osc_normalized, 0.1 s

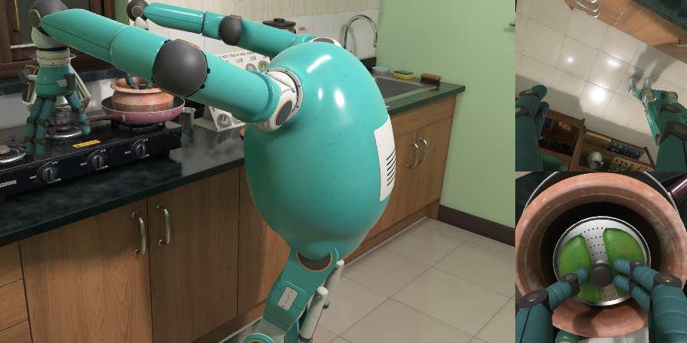R 621 -188 240, 0 0 -100, 59 81 0, 30, tips 0 -24 145, 12 23 146, -12 23 147. L 353 509 298, 0 0 -100, 0 -100 0, 126, tips 0 75 145, 12 -74 147, -12 -74 147. Base. Camera -427 1383 661, 35 -87 -36, -92 -38 3

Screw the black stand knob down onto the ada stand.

[0.000, 0.000, 0.000, 0.000, 0.000, 0.326, 0.53, 0.000, 0.000, 0.000, 0.000, 0.000, 0.000, 0.000, 0.000, 0.000, 0.000, 0.000, 0.000, 0.000, 0.000, 0.000, -1.00, 0.000, 0.000, 0.000, 0.000, 0.000, 0.000, 0.000, 0.000, 0.000, 0.000, 0.000, 0.000]
